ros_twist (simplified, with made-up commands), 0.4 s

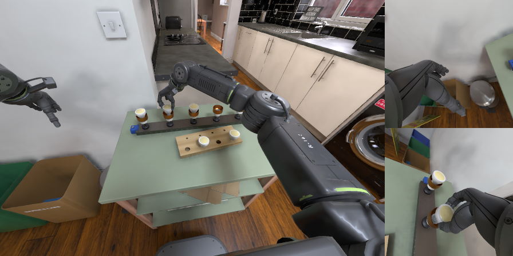R 648 28 136, 0 0 -100, 57 82 0, 39, tips 13 14 104, 20 65 105, 5 65 105, -9 36 47, -18 35 43. L 527 381 221, 0 0 -100, -88 -48 0, 81, tips 13 10 103, 18 -89 104, 3 -90 105, -11 -90 102, -24 -88 86. Base. Head -9 44. Camera 135 -11 491, 70 -11 -70, -15 -99 0

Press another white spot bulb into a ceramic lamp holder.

right_twist: {linear: {x: -0.002, y: 0.001, z: -0.022}, angular: {x: 0.00, y: 0.00, z: 0.00}}
right_gripper: {position: 0.024}
right_thumb: {thumb_x: 0.000, thumb_y: 0.000, thumb_z: 0.000}
right_index: {index_x: 0.000, index_y: 0.000, index_z: 0.000}
right_middle: {middle_x: 0.000, middle_y: 0.000, middle_z: 0.000}
right_ring: {ring_x: 0.000, ring_y: 0.000, ring_z: 0.000}
right_little: {little_x: 0.000, little_y: 0.000, little_z: 0.000}
left_twist: {linear: {x: 0.000, y: 0.000, z: 0.000}, angular: {x: 0.00, y: 0.00, z: 0.00}}
left_gripper: {position: 0.081}
left_thumb: {thumb_x: 0.000, thumb_y: 0.000, thumb_z: 0.000}
left_index: {index_x: 0.000, index_y: 0.000, index_z: 0.000}
left_middle: {middle_x: 0.000, middle_y: 0.000, middle_z: 0.000}
left_ring: {ring_x: 0.000, ring_y: 0.000, ring_z: 0.000}
left_little: {little_x: 0.000, little_y: 0.000, little_z: 0.000}
cmd_vel: {linear: {x: 0.000, y: 0.000}, angular: {z: 0.000}}
head: {pan: 0.00, tilt: 0.00}
